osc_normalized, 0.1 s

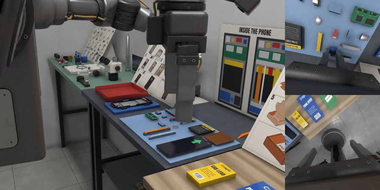R 319 -161 1061, 0 0 -100, -31 -95 0, 110. L 628 356 809, 0 0 -100, -14 99 0, 22. Base. Camera 135 -508 1188, 34 89 -30, 94 -35 1

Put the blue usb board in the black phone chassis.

[0.000, 0.000, 0.000, 0.000, 0.000, 0.000, -1.00, -0.047, 0.048, 0.033, -0.004, 0.008, -0.091, 0.64, 0.000, 0.000, 0.000]
